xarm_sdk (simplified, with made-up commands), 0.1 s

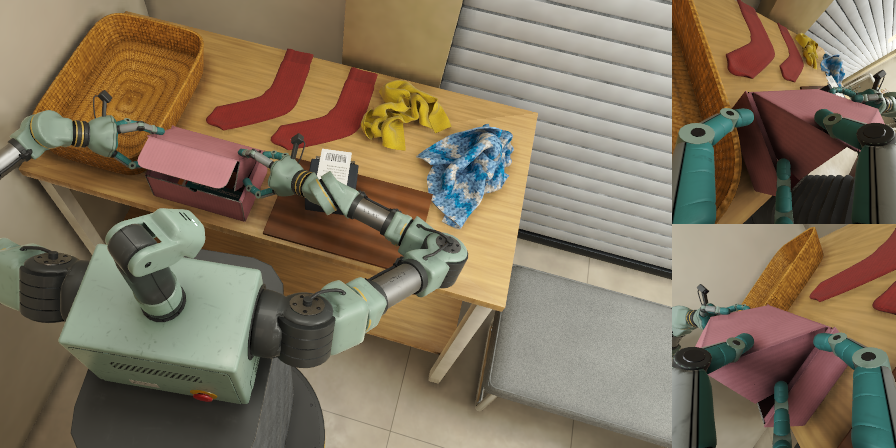R 507 -3 932, 42 84 -35, 6 -41 -91, 75, tips 0 -47 146, 40 23 147, -39 18 146. L 525 249 941, 41 -78 -47, -2 -52 85, 78, tips 0 47 146, 41 -23 146, -40 -24 147. Base. Camera -284 -287 2128, 49 5 -87, 16 -99 4
right.set_servo_cartesian([507.4, -2.5, 932.1, -111.1, -12.9, -21.8])
right.set_gripper_position(446)
right.move_thumb(0.0, -46.5, 146.1)
right.move_index(39.9, 22.9, 146.5)
right.move_middle(-39.3, 18.4, 146.1)
left.set_servo_cartesian([525.3, 249.1, 940.8, 119.0, -13.1, 20.3])
left.set_gripper_position(465)
left.move_thumb(0.0, 47.0, 146.2)
left.move_index(40.8, -23.2, 146.2)
left.move_middle(-40.1, -23.8, 146.6)
base.move(0.0, 0.0, 0.0)

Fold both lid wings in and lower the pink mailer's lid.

right.set_servo_cartesian([507.9, -3.1, 929.1, -111.2, -13.2, -21.8])
right.set_gripper_position(463)
right.move_thumb(0.0, -45.3, 145.9)
right.move_index(40.2, 23.0, 146.6)
right.move_middle(-41.1, 26.7, 146.4)
left.set_servo_cartesian([525.2, 248.9, 939.8, 119.0, -13.0, 20.3])
left.set_gripper_position(455)
left.move_thumb(0.0, 44.2, 146.2)
left.move_index(41.1, -23.8, 146.4)
left.move_middle(-41.7, -23.3, 146.4)
base.move(0.0, -0.1, 0.0)
